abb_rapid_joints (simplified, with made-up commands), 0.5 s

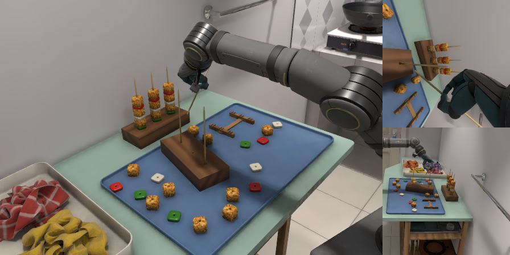R joints -61 40 -52 59 -3 59 -4, 583 196 197, 14 -57 -81, 95 30 -5, 0, tips 15 31 90, 16 43 92, 6 37 56. Torso joints 384. Base. Camera -141 634 578, 75 -42 -51, -51 -86 -5
MoveAbsJ [-60.9,39.7,-52.1,58.7,-3.4,58.6,-3.6], v10, fine, tool0;
g_MoveTo 0.0;
Set_thumb [14.7,30.8,90.3];
Set_index [16.0,42.7,91.5];
Set_middle [5.7,36.6,56.1];
Set_torso [384.0];
Set_base [0.0,0.0,0.0];

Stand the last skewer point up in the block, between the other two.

MoveAbsJ [-78.2,52.5,-62.7,58.7,-22.8,64.1,5.6], v150, fine, tool0;
g_MoveTo 0.2;
Set_thumb [14.8,33.5,89.2];
Set_index [16.6,39.2,89.3];
Set_middle [5.6,36.6,56.4];
Set_base [0.1,-0.2,0.0];
